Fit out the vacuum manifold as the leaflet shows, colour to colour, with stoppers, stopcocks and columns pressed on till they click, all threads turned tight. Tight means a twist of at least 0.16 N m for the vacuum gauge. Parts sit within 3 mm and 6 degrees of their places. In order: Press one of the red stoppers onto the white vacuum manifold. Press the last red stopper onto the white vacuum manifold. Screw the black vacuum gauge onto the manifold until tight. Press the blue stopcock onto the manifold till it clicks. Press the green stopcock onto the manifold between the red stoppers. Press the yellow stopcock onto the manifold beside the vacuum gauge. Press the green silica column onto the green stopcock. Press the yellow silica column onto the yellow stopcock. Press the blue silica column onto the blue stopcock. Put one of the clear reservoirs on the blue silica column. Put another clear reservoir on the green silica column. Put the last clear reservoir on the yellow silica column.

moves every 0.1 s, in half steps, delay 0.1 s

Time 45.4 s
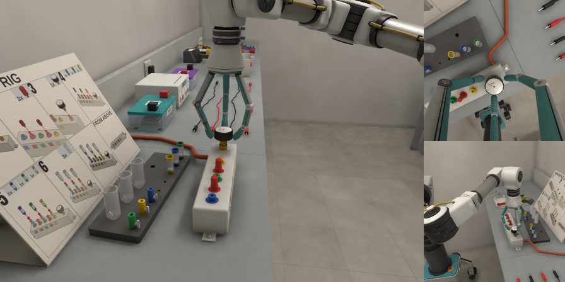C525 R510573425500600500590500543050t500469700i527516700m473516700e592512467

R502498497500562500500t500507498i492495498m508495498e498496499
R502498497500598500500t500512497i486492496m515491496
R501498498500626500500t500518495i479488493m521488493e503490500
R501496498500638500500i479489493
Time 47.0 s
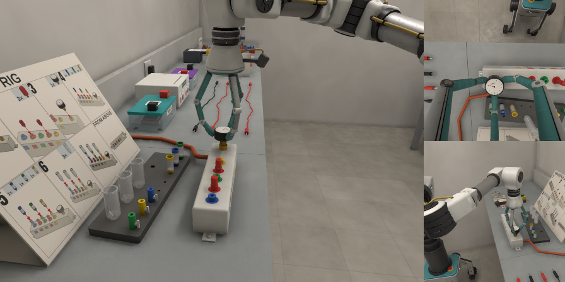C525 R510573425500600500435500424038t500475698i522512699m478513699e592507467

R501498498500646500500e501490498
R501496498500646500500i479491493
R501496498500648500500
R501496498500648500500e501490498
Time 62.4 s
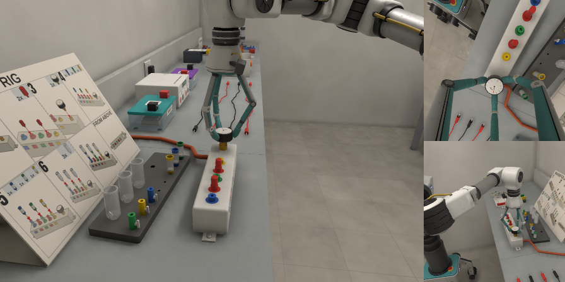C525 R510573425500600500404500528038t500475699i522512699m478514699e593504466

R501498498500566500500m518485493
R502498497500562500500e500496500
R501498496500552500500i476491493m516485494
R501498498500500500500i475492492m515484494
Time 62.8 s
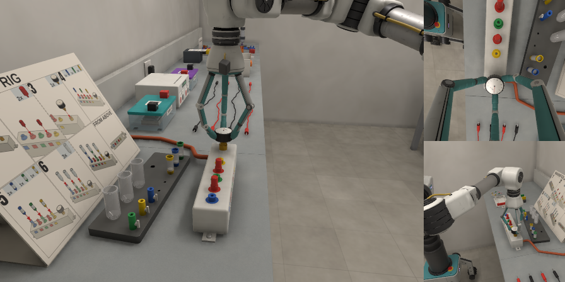C525 R511573425500600500418500557038t500475699i524510699m480514698e593504466

hold
R501498498i474493492m515483494
hold
hold
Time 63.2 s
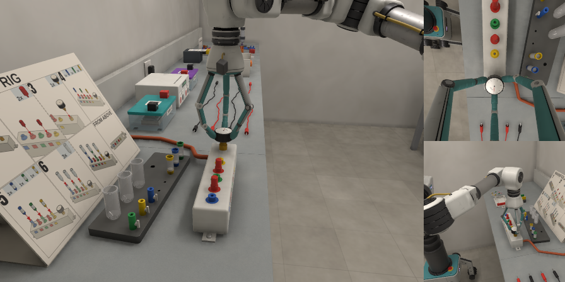C525 R510573425500600499418500557038t500475699i523512699m478513699e593504466

R501498498500502500500
R501498498500512500500
R501498498500522500500
R501498498500530500500
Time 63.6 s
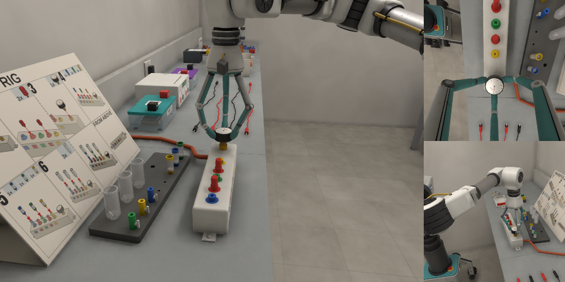C525 R510573425500600499419501559038t500475699i523512699m478513699e593504466

R501498498500532500500
R501498498500526500500
hold
hold
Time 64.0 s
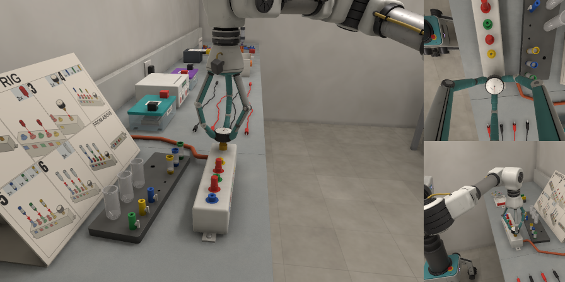C525 R511573425500600499428501569038t500475699i524511699m479513699e593504466

Ri474495492
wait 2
R501496498t500508498i487497497m508492497
Rt500499500i500500501m501500500
R501494498i501501500m499500500
R501492498t500499500i501501500m499500500
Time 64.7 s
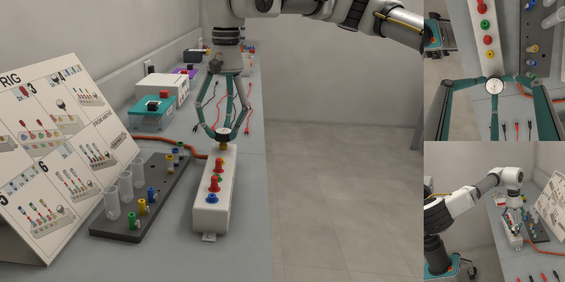C525 R510573425500600499430501571041t500473699i525511700m478514699e593504466

R502484497t500499500i501501499m498501500
R502474497502498501500t500498500i502501500m498501500
R499464494502488501500t500495500i503503500m496502500
R494458488500478500500t500496500i502504500
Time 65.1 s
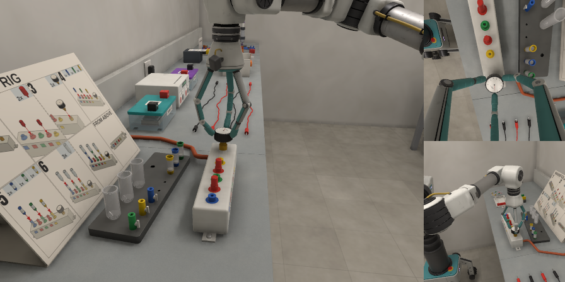C525 R510571425500600500430500571046t500471699i527512700m475515699e593504466

R486460479500466500500m497501500
R477464468500458500500e469480478
R464472456500452500500
R454480445500452500500
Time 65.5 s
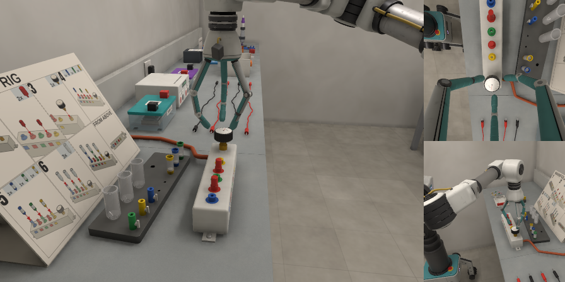C525 R508565422500600499418500557052t500467699i528516700m472516699e591501464

R447492435500450500500
R444500432500450500500
R442506428502450501500
R442512428502450501500
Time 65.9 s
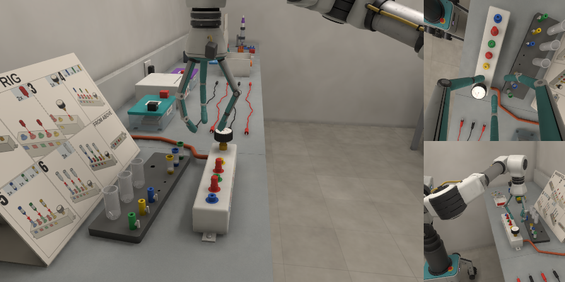C525 R499564413501600499405501533052t500467699i528516700m472516699e581499458

R442516428500450500500
R442518431500450500500e434508445
R442520431499452502500e437510444
R444522432499452502500e438514443
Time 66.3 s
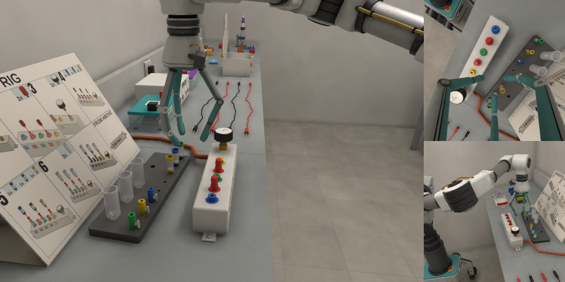C525 R490567402501600500400501506052t500467699i528516700m472516699e570500449

R444524432499450502500e439518441
R446526434500450503500e442520441
R450526437500450503500e447518442
R455522444502452501500e454520445
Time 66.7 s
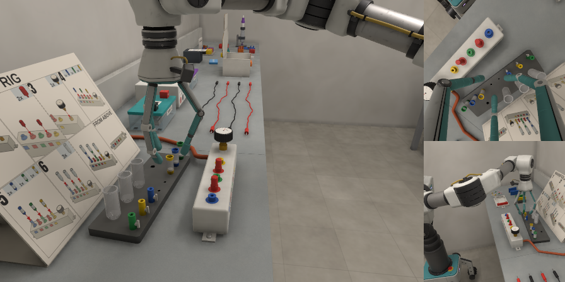C525 R480572390501600500403501475052t500467699i528516700m472516699e559502438

R462518454502456501500
R472512465502460501500
R483508476
hold
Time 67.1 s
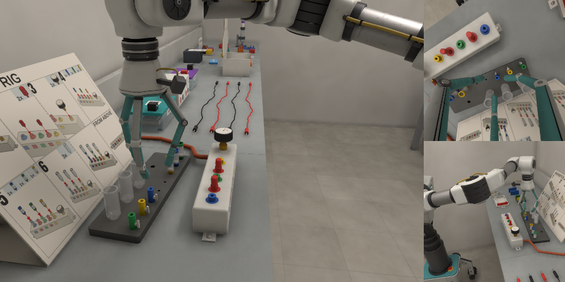C525 R474574384501600500411501454052t500467699i528516700m472516699e553504431

R499500494500494500500
hold
hold
hold
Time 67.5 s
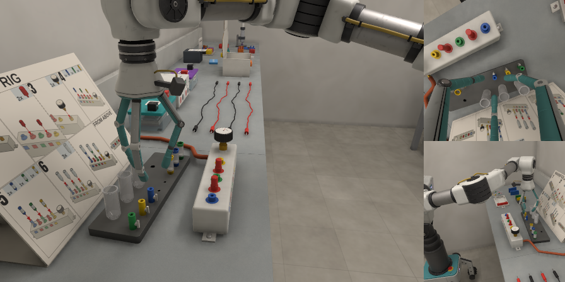C525 R474575384501600500412501452052t500467699i528516700m472516699e553504431

R502514497t500502500i497499500m502499500
R505530497t500508500i492496500m506496500
R505546497t500512500i489494500m510494500
R504550498t500512500i490494500m510494500
R502546497t500505500i496498500m504498500
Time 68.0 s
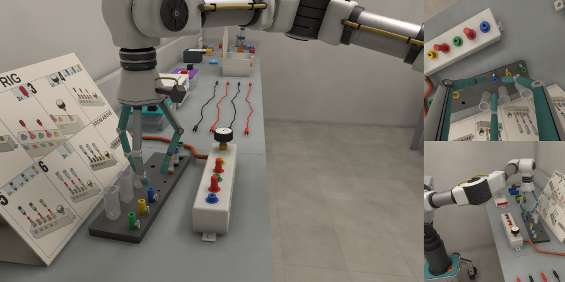C525 R474580384501600500412501452032t500478699i519511700m480512699e553508432

R502538497t500503500i498499500m503498500
R502528497t500504499i495497498m504497499e499512502
R502518497500500503500t500501500i499499500m501499500
Rt500503499i496497499m504498499
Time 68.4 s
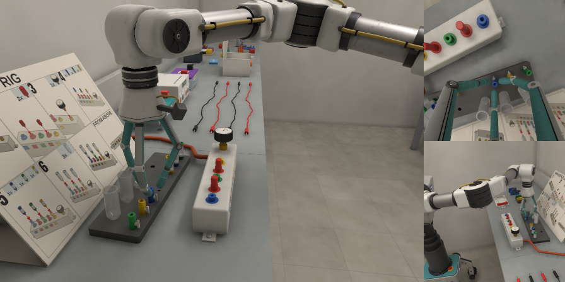C525 R474586384501600500412501452021t500483699i515508699m484509699e553510432

R501504498t500499501i502501501m500501501
hold
Rt500498501
hold
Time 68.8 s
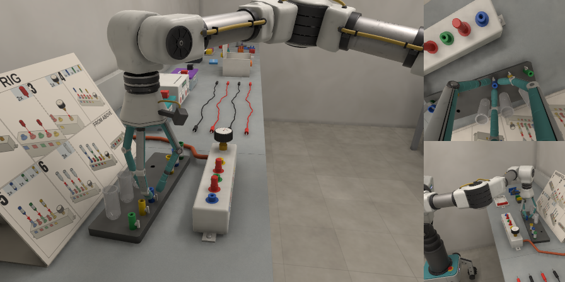C525 R474587384500600501412500452020t500483700i514508699m486509699e553510433

hold
Rt500506500i496498500m504497500
R502498497
Rt500506500i496498500m504497500
R502496497t500502499i498499499m502499499
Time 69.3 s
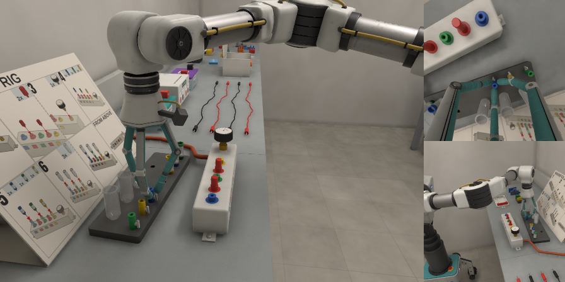C525 R474587384500600501412500452011t500489700i511506699m489506700e553510433

R501494498t500508497i491495496m509495496
R501490498t500513495i484491493m516491493
R503478500t500515494i482489492m518489492
R505464497t500513495i482489492
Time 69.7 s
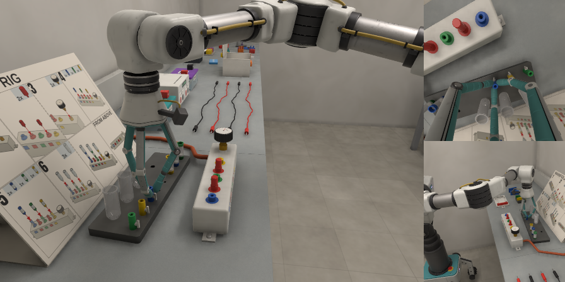C525 R474586384500600501412500452007t500492698i510506698m491504698e553509433

R520446491500498500500m518492493
R541434484500496500500i482488492
R567428474500494500500
R587426465500494500500e533458529
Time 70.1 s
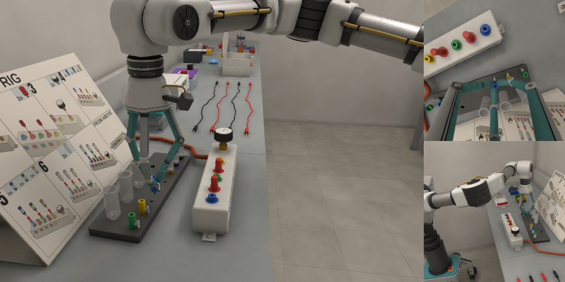C525 R477579382499600500413500451006t500492698i510506698m491504698e554507434

R603436457500494500500e536460531
R610446455501492498500e536466531
R606466457500492497500e533474529
R595484461500492497500i482487492m518493493e526488526
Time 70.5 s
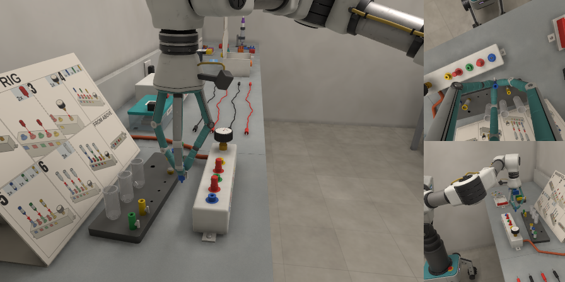C525 R493569376499600501415499448006t500492698i510506698m492504698e560500439

R572504471500494497500e517502521
R547518479498494499500e510508516
R524518489e506512512
hold
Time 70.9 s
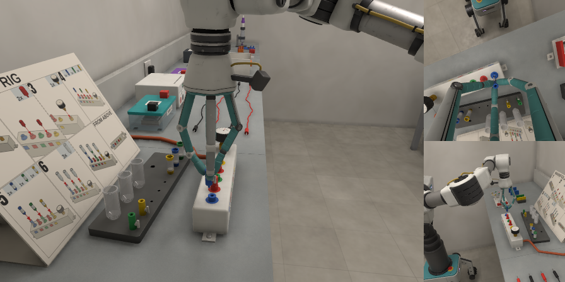C525 R504570372499600500417500445006t500492698i511505699m492505698e563498442

Ri480489492
hold
R502498497
hold
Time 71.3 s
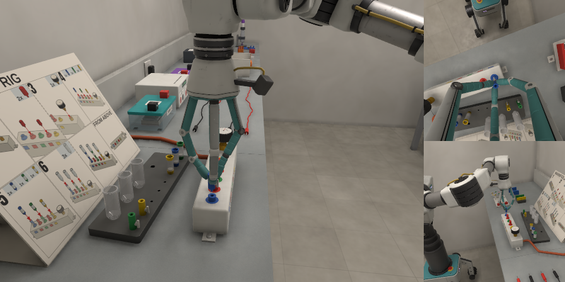C525 R505571372500600500417499444006t500492698i511506699m493505698e564499443

hold
R503500500500496500500
R502504501500492500500
R502508501500492500500t500511496i479489491
R503510500
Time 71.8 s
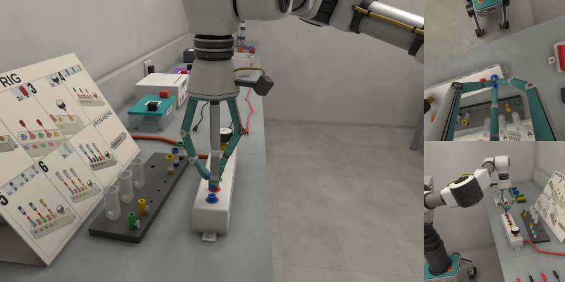C525 R505571372500600500418500442006t500492698i511506699m492505698e564499443

R501512498
R502510497
R501508498
hold
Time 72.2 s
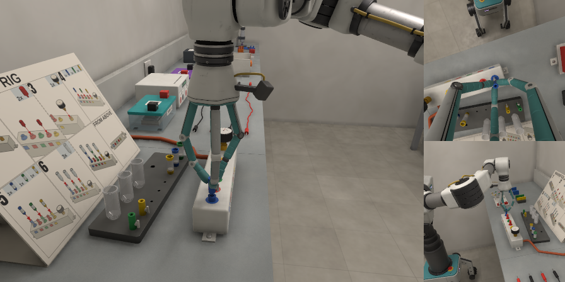C525 R505573372500600500419500441006t500492698i511506699m492505698e564501443

hold
hold
hold
R502500497500492500500t501516494i473485487m524489489
R502504497500484500500t501517493i471484485m525488488
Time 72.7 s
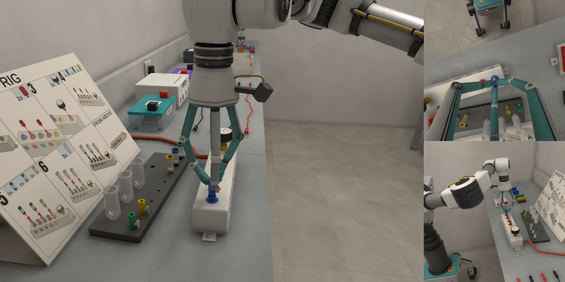C525 R505574372500600499419500441006t500492698i511506699m492505698e563501443

R502510497t501517493m526488488
R502514497
R501516498
R501522498
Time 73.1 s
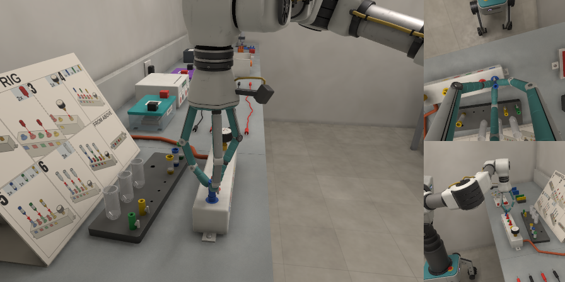C525 R505575372500600499423499436006t500493698i510506698m492505698e563502443

R501526498
R501532498
R501536498t500519492i474485488m524486488
R502538497
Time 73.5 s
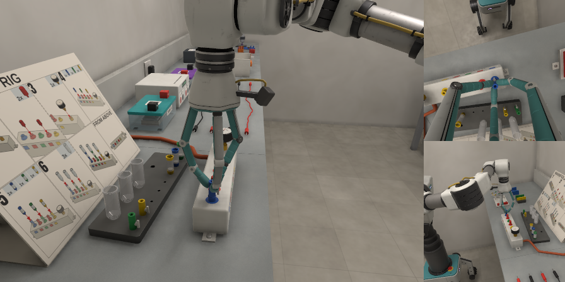C525 R505576372499600499424499435005t500492698i510505698m492504698e563503444

R501528498
R501516498
R501506498
R500498497
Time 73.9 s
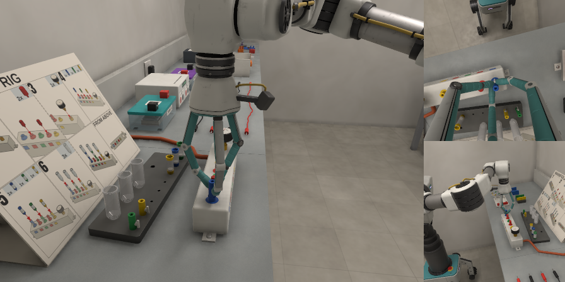C525 R505578372500600499424499435004t500493696i511503697m493496696e563504444

hold
hold
R498500496t500513495i480490492m518495493
R498498496t500504499i493497498m506498498
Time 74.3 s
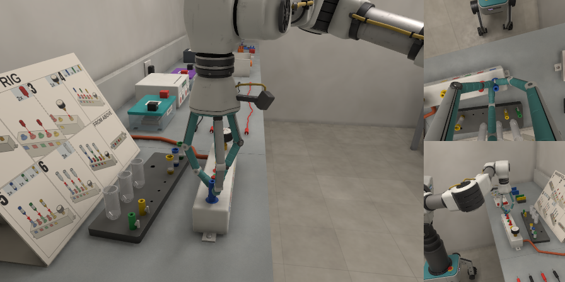C525 R505577372500600499424500435004t500494697i510503697m493497696e563504444

Rt500499500i501500500m499500500e501492498
R498494496t500499500i501501500m499501500
R501478498t500499500i501501500m499502500
R500460497502498501500t500499500i501502500m499502500
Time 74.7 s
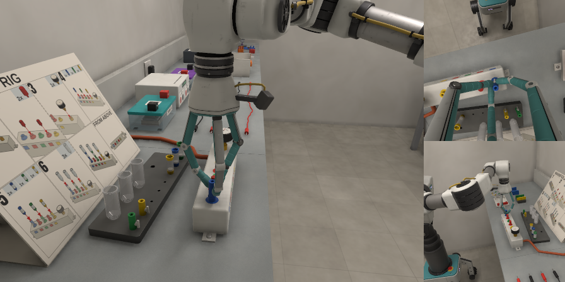C525 R505577372500600499424500435009t500491697i513504698m490497697e563502443

R487446494502494501500t500499499
R469444488500488500500
R438454481500482500500
R412468476500476500500t500497501i500501500m497505501
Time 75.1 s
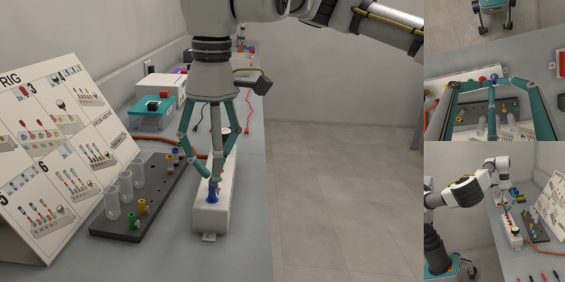C525 R503571372500600500426500433011t500490696i514505698m489498697e563500442

R393486471500474500500t500495502i500502501m496508502
R383504468502474501500t500495502i501503501m497507502e439516416
R383520468502474501500t500497502i501502501m498505501e439524410
R388530470502474501500t500498501e443528408
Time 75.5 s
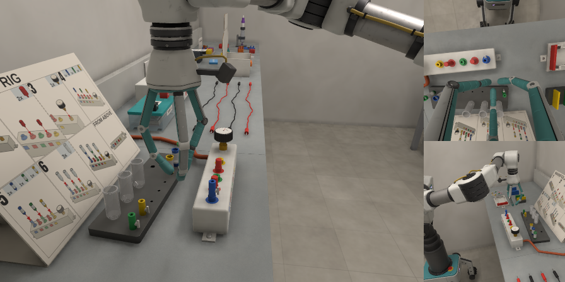C525 R488567368501600499435500424018t500485698i514507699m486506699e554501431

R412536476502476501500
R434536483503478502500
R463524488
R482512493500492503500
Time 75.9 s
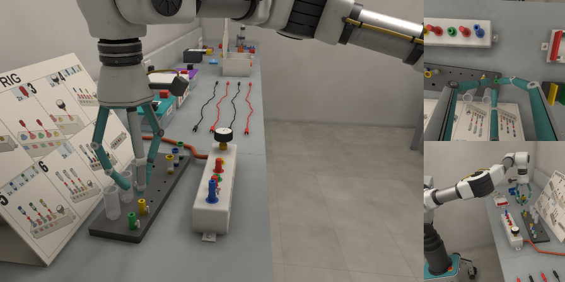C525 R472573364501600500446501416021t500483699i515508699m485508699e546505418

hold
hold
hold
hold
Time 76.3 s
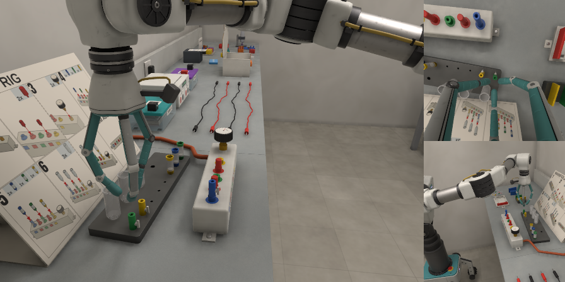C525 R469575363500600500449500414021t500483699i515508699m485508699e545506416

R505514497
R505530497
R505546497
R502550497
